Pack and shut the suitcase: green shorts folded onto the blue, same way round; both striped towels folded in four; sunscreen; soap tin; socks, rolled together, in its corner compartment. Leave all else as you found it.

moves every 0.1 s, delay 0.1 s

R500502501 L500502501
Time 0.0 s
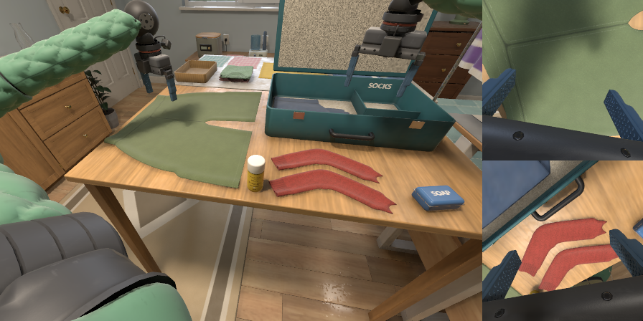C541 R581555376500600500584500446110e653519277 L429577417500600500584500446110e337559340 E533541

E491497
E468489
R499501502 E435479
E402468
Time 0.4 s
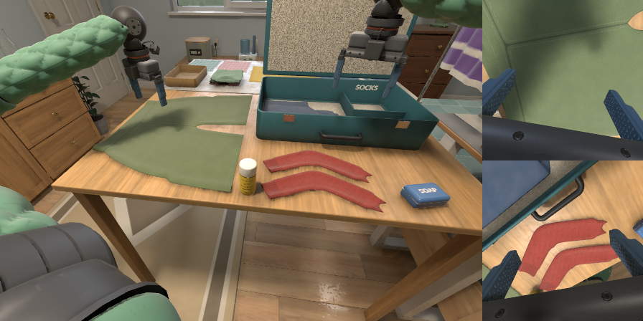C539 R569556381500600500588500452110e648520288 L415577411500600500588500452110e329560327 E529540

E377460
E363455
E364456
E380461
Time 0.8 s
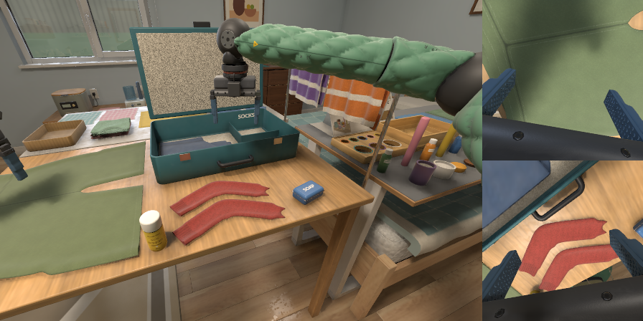C530 R480560394500600500600500503110e595524354 L332582343500600500600500503110e300564228 E498530

E406469
E442481
hold
hold
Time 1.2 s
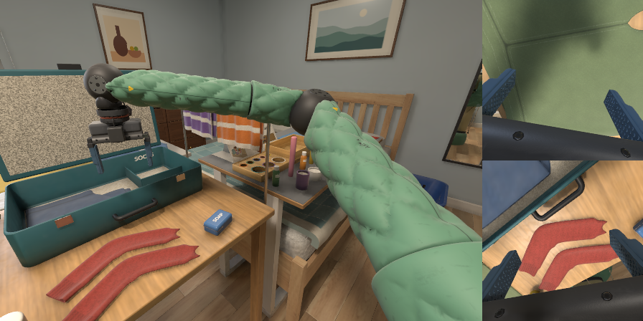C522 R416564375500600500591500540110e538527381 L299585271500600500591500540110e313568152 E476522

hold
hold
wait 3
R499500501 L498500500
R499496501e506495501 L498497500e500493501
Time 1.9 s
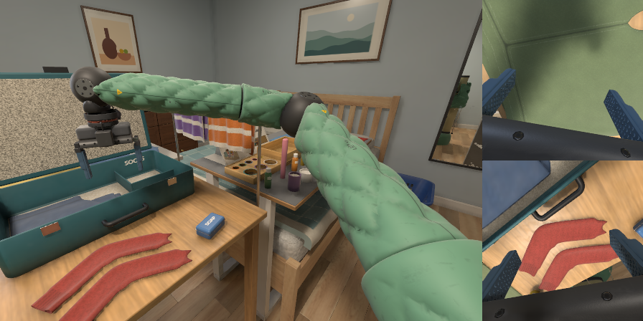C522 R413564373500600500591500542110e535528382 L298586267500600500591500542110e314568148 E475522

R499492501e506490501 L499492501e500488501
R499488500e506486501 L499488501e500484501
R499485500e506483501 L499485500e500481501
R498481501e506479500 L499482500e500477501
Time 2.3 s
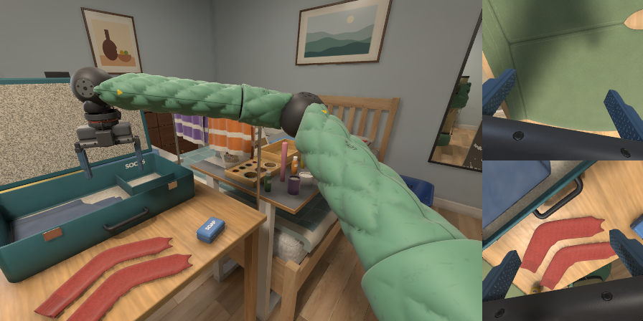C522 R413564373500600500591500542110e535529382 L297586267500600500591500542110e314569148 E475522

R498477501e506478500 L498478501e499476502
R499476500e506478500 L498477501e499477503
R498477500e506478500 L499477501e499477502
R498482501e506480501 L499483500e500479501
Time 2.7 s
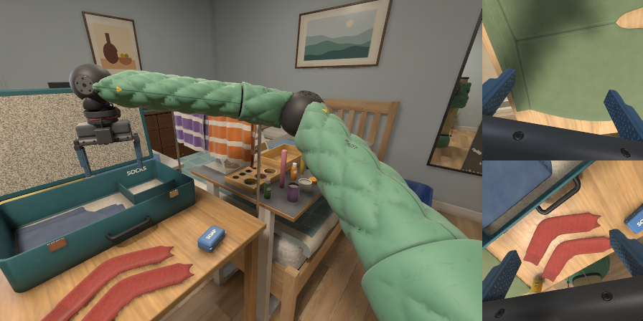C522 R413562373500600500591500542110e535528382 L297584267500600500591500542110e314568149 E475522

R498482501e506480501 L498482500e500478501
R498481501e507480501 L498481501e500477501
R499480500e507479501 L499481501e499477501
R499480500e507479501 L499480500e500477501
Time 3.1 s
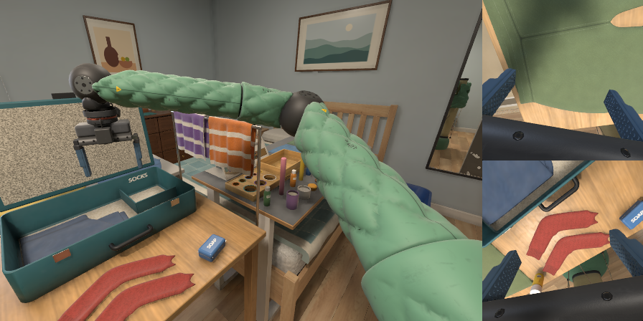C522 R413562373500600500591500542110e534528382 L297584267500600500591500542110e314568149 E475522

R498479501e507478501 L499479500e500476501
R498480501e507478501 L499481500e500476501
R498479501e507477500 L498479501e499475501
R499481500e507480500 L498482501e499478501
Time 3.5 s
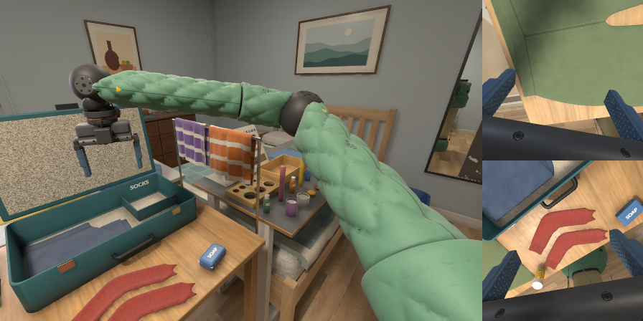C522 R413562373500600500591500542110e534528382 L297584267500600500591500542110e314569148 E475522

R499484500e507483501 L498484501e499481501
R498484501e507483501 L499485501e500481501
R498483501e507481501 L499483501e500480501
R498483500e507481501 L499484500e500480501
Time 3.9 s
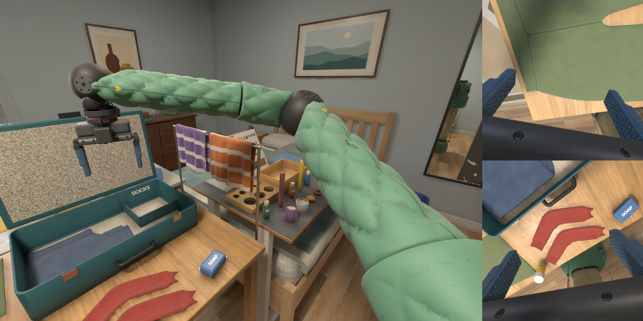C522 R413562373500600500591500542110e534528382 L297584267500600500591500542110e314568149 E475522

R498482501e507481501 L498482500e500479501
R498480501e507480501 L498481500e499477501
R499480500e507480501 L498481501e499477501
R499481500e508480501 L498481501e499478501
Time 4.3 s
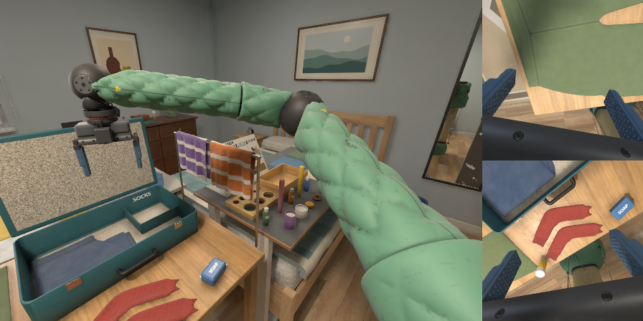C522 R413562373500600500591500542110e534528382 L297584267500600500591500542110e314569148 E475522

R498482501e508480501 L499482501e500479501
R498481501e507479501 L499481501e500477501
R498481501e507478501 L498481500e500476501
R498479501e508478501 L498480500e500476501
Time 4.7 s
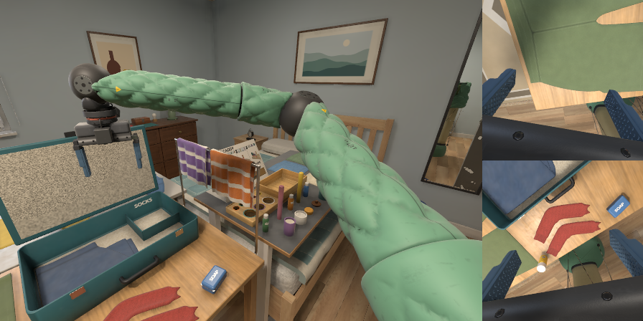C522 R413562373500600500591500542110e534528382 L297584267500600500591500542110e314569149 E475522

R498479500e508478501 L498479501e500476501
R499480500e508478501 L498480501e500476501
R499482501e508479501 L498483501e500477500
R498486501e508481501 L499487501e500479500
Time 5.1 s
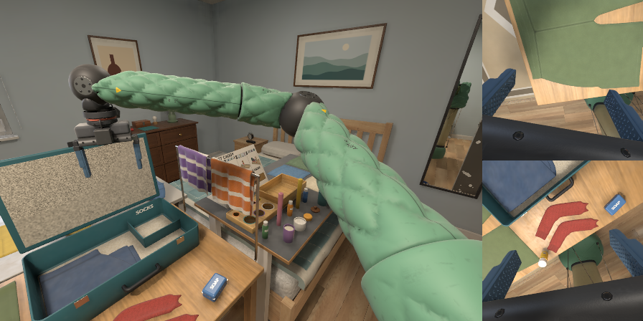C522 R413563373500600500591500542110e534528382 L297584267500600500591500542110e314569149 E475522

R498491501e508487501 L499491500e500485500
R498494501e508492501 L498494500e500490500
R498498501
hold
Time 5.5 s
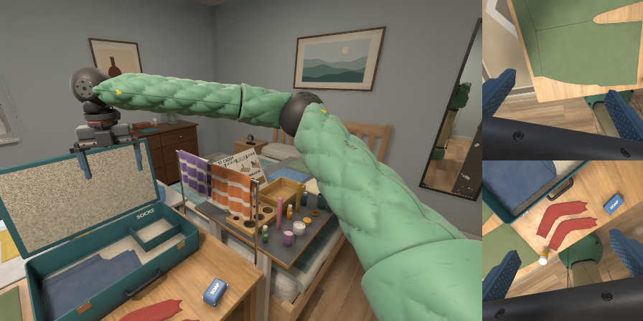C522 R413564373500600500591500542110e534528382 L297586267500600500591500542110e314568148 E475522

hold
hold
E501500
E515507
E543521
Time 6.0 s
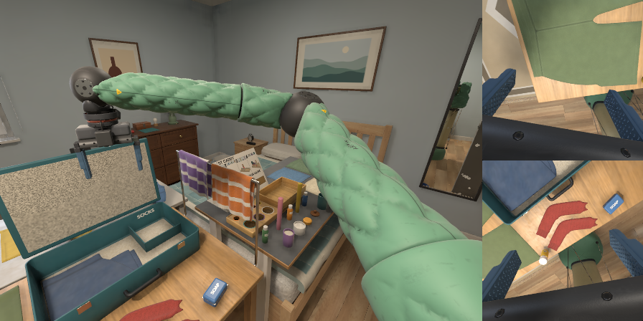C522 R414564373500600500591500542110e535527382 L297586268500600500591500542110e313568149 E475522

E577538
E606552
E623560
E624561
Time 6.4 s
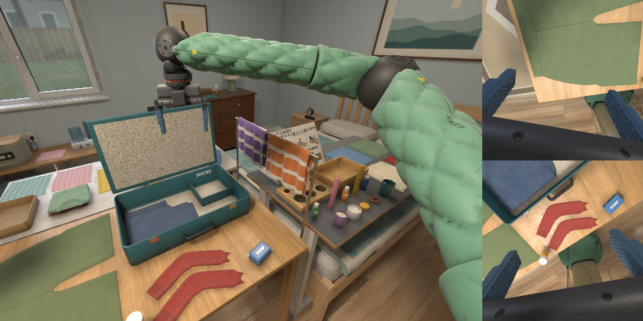C531 R468559393500600500599500510110e585523361 L323581331500600500599500510110e300563213 E494532

E608553
E578538
hold
hold
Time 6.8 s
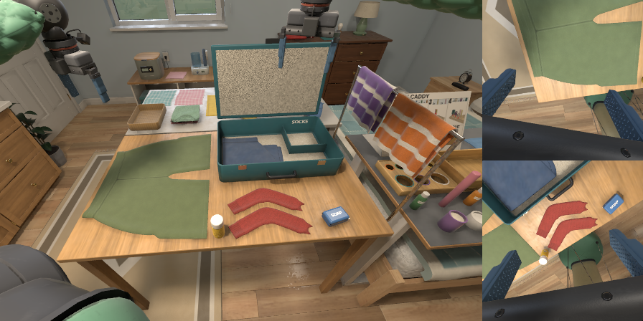C544 R544554391500600500594500466110e636517312 L387575397500600500594500466110e315558301 E520544

hold
hold
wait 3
B500501501
B502506505
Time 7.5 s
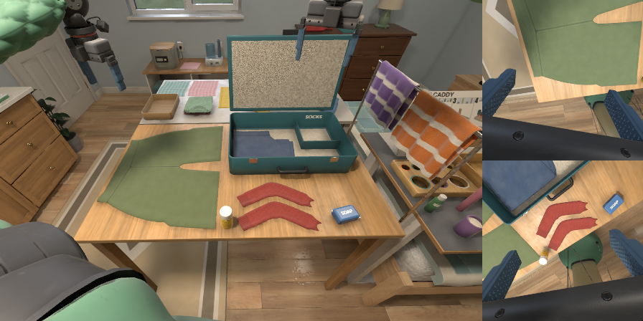C545 R550553389500600500593500463110e639517307 L393575401500600500593500463110e318557308 E522545

L499502502 B505513511
B507520517
B508526523
B510532528
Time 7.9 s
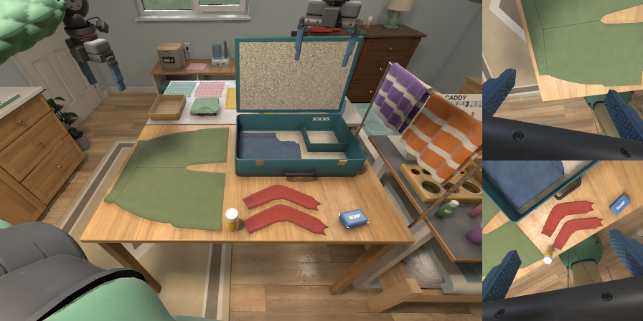C545 R549553390500600501593501463110e637517309 L392574402500600500593501463110e316557309 E522545

B511537532
B513542536
B514545539
B514547541
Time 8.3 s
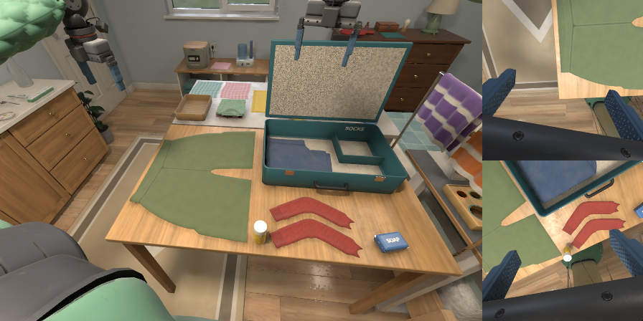C545 R549553390500600500593500463110e638517308 L392575401500600500593500463110e317557308 E522545

B514549542
B514548542
B514546540
B513543537
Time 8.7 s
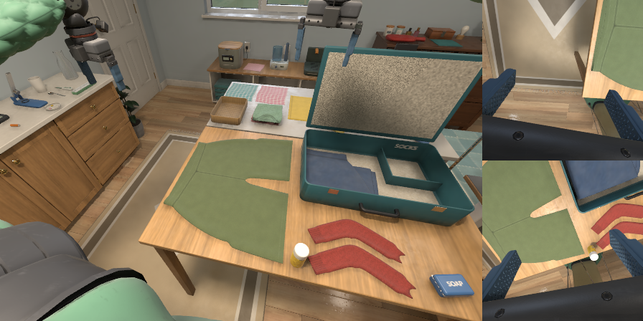C545 R550553389500600500593500463110e639517307 L393575401500600500593500463110e318557307 E522545

B512539534
B511535531
B509530526
B507525521
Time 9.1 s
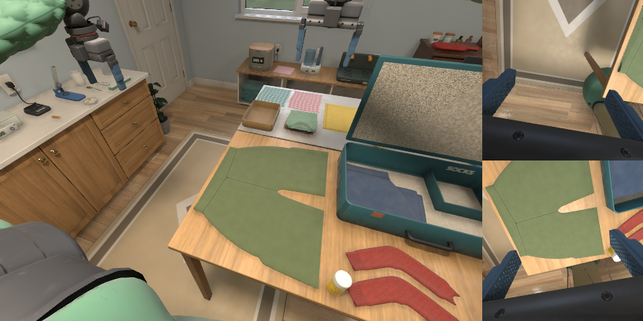C545 R551553390500600500593500463110e641517307 L394575401500600500593500463110e320557309 E522545

B505517515
B504508506
hold
hold
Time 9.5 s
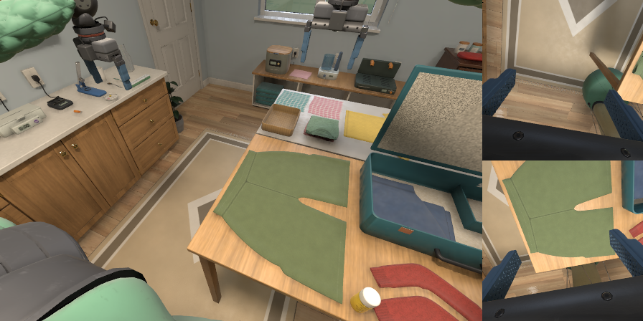C545 R556554391501600500593500463110e648519307 L399576403500600500593500463110e326554313 E522545

hold
hold
hold
hold
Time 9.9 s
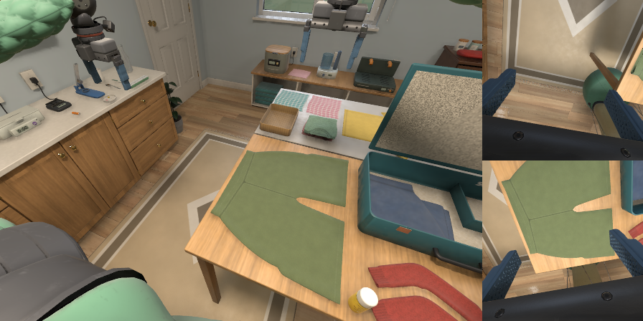C545 R554554391500600500593500463110e645519307 L397576403500600500593500463110e323555312 E522545

hold
hold
hold
hold
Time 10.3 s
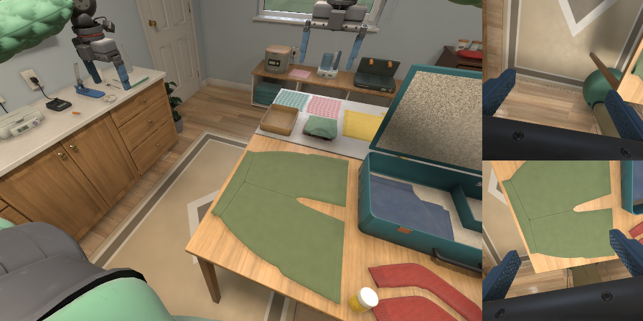C545 R554554391500600500593500463110e645519308 L397576403500600500593500463110e324555312 E522545

E491501
E469504
R502502501 E441508
E422511
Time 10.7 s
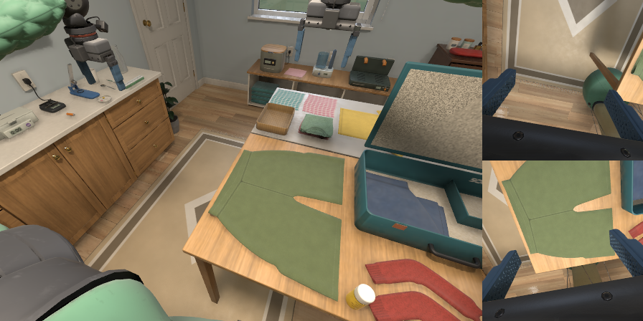C545 R547554393500600500594500467110e642519313 L390576399500600500594500467110e320555305 E520545

E423511
E446507
hold
hold
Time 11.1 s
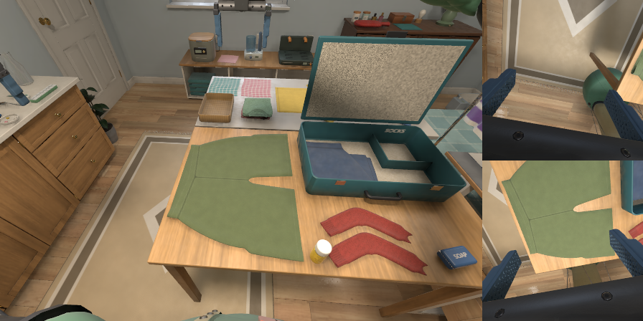C547 R494553401500600500600500497110e608518353 L342575358500600500600500497110e304554248 E502548

hold
hold
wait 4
L502502501
hold
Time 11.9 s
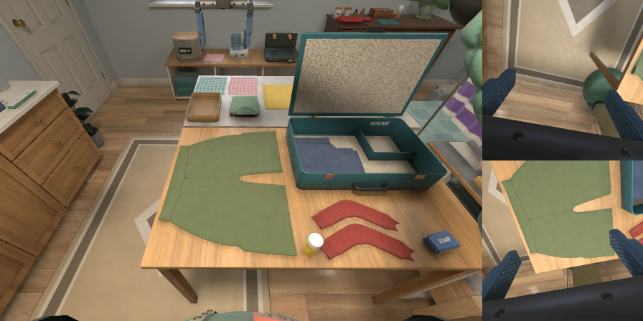C547 R487553400500600500600500500110e603518357 L338575352500600500600500501110e303554240 E500548

L502503502
L502503502500501500500
L502504501
L502505500500501500500
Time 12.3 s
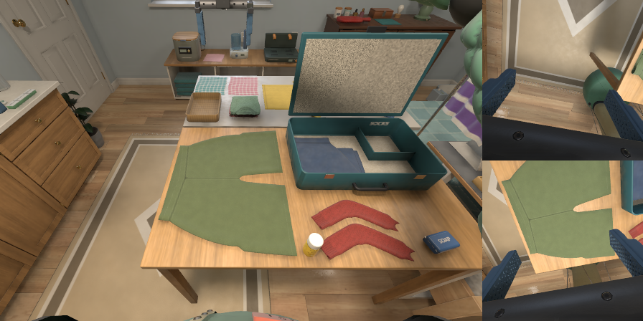C547 R487553400500600500600500500110e603518357 L338575352500600500600500500110e303554240 E500548

L503505500
L504506501500502500500
L504507501
L504507501499502500500
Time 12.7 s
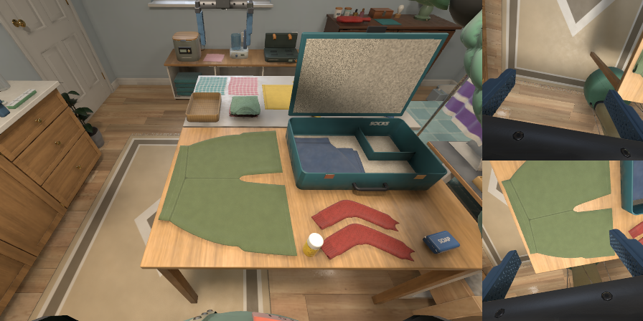C547 R487553400500600500600500500110e603518357 L339578352500600500600500498110e303555240 E500548

Re500493498 L504508501499502499500e500516491
L505508501500502499500
L506509501500503500500
L506510500500503500500
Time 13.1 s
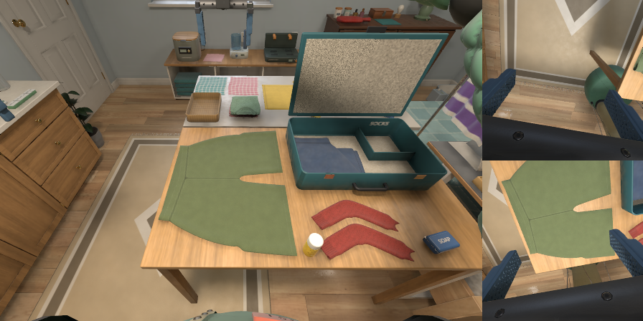C547 R487553400500600500600500500110e603518357 L340581351501600500600499495110e303556239 E500548

L506511500500503499500
L507511500500503499500e501522490
L508511501500503500500e501523493
L509511502500503500500
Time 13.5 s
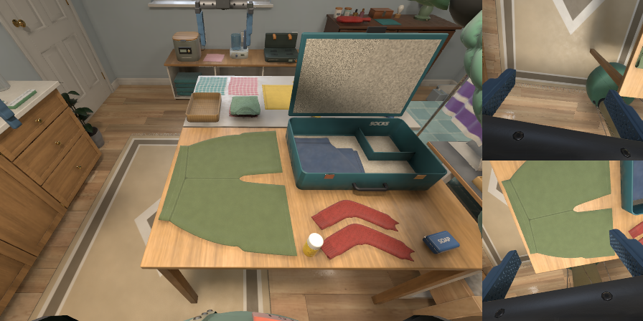C547 R487553400500600500600500500110e603518357 L342585351502600500599498490110e303558239 E500548

L509513501500504499500
L510513501500504499500e501525491
L511513501500504499500e502526495
L512512502500505499500e502525496
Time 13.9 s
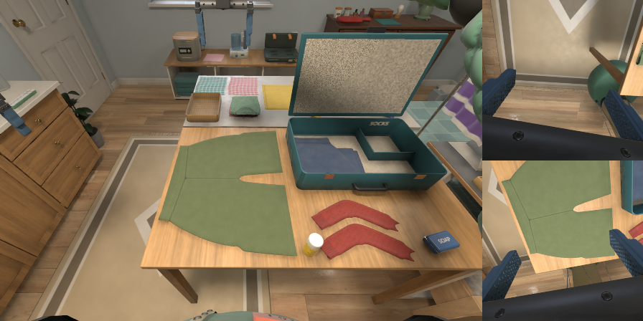C547 R487553400500600500600500500110e603518357 L346590350502600500599498485110e304560239 E500548

L513514502500505499500e502527495
L514514503500505499500e502527496
L515513503500505499500e502529496
L516513503500506499500e502530496
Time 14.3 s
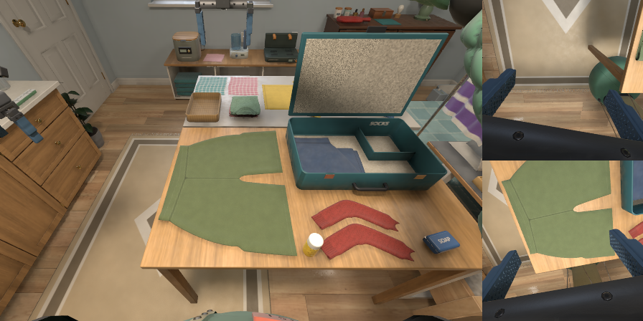C547 R487553400500600500600500500110e603518357 L351596350504600499597496477110e304562240 E500548

L517514505500506498500e502529497
L519514506500506498500e502526499
L522514507501507498500e504540502
L522513506501507499500e508566506
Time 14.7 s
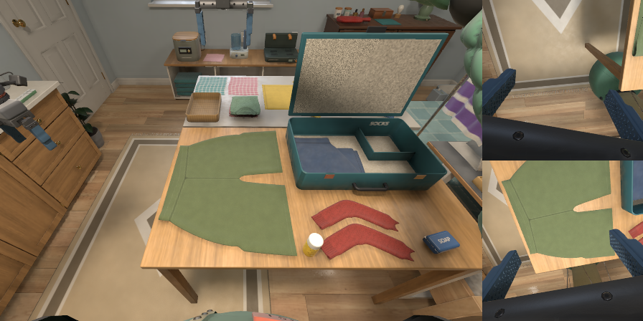C547 R487553400500600500600500500110e603518357 L357602351506600499595494469110e304562241 E500548

L523514506500507499500e508565506
L523513507500507498500e507539506
L522512506501507499500e503514500
L523512504501507499500e500503497
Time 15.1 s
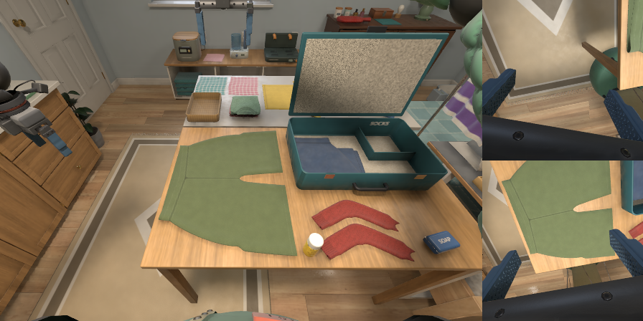C547 R487553400500600500600500500110e603518357 L366607352508600499591492459110e306580246 E500548

L523512503500508499500e499496499
L523512503500508499500e497491497
L523512503501508499500e496485496
L524512502501508499500e496483497
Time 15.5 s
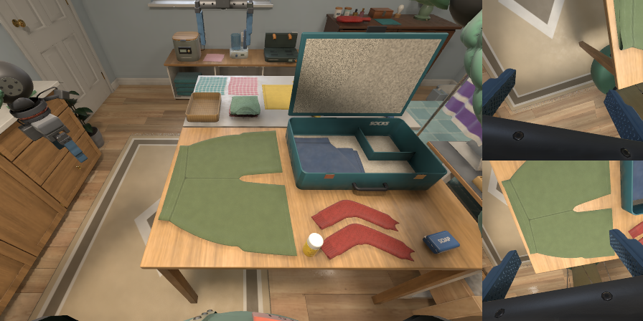C547 R487553400500600500600500500110e603518357 L376612352509600499585492448110e308585251 E500548

L524511501500508499500e495483497
L524510501500508499500e496483500
L524510501501508499500e496484499
L524509501501509499500e496484500
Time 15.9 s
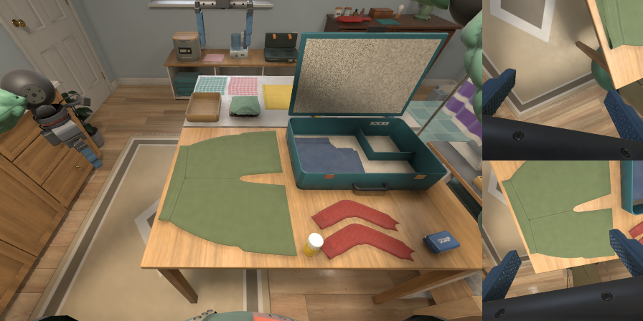C547 R487553400500600500600500500110e603518357 L386616352510599499577492437110e309587256 E500548

L525509501501509499500e497483503
L525508501501508499500e497485503
L524507500501509499500e498487503
L524507499501509500500e498487504
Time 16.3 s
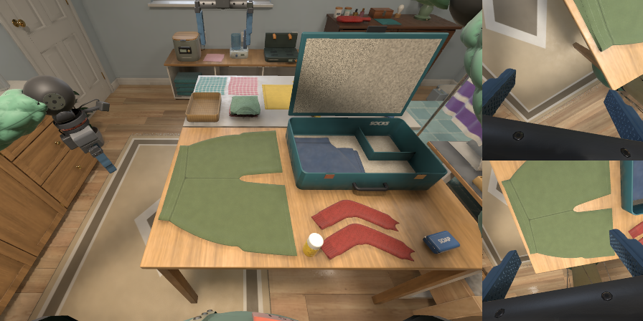C547 R487552400500600500600500500110e603518357 L397619352511599499568492427110e310587261 E500548

L524506499501509500500e498486505
L523506498501509500500e498488504
L522506498501509500500e498488504
L522506498501509500500e497486504
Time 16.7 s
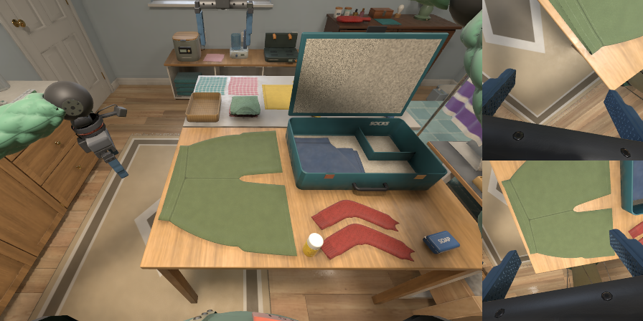C547 R487553400500600500600500500110e603518357 L407622350511599499557493418110e312586268 E500548

L521505497501508500500e498487504
L520504497501508500500e498487504
L519504497501509500500e499487505
L517504496500508501500e499488505
